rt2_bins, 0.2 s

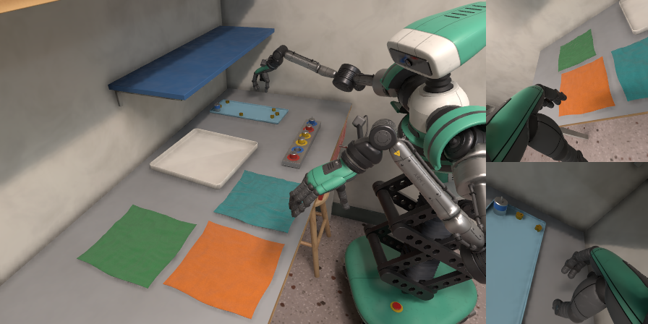R 606 -686 85, 1 1 -100, 76 -65 0, 44, tips 15 17 124, 24 76 125, 7 76 125, -10 40 66, -21 39 59. L 473 365 223, 0 0 -100, -100 0 0, 96, tips 15 12 123, 21 -106 124, 4 -106 125, -12 -107 122, -28 -104 102. Base. Camera 601 972 760, 6 -83 -56, -100 -4 -5

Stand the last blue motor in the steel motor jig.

0 129 123 128 128 129 125 139 128 128 128 128 128 128 128 128 128 128 128 128 128 128 128 128 128 128 128 128 128 0 128 128 128 128 128 128 128 128 128 128 128 128 128 128 128 128 128 128
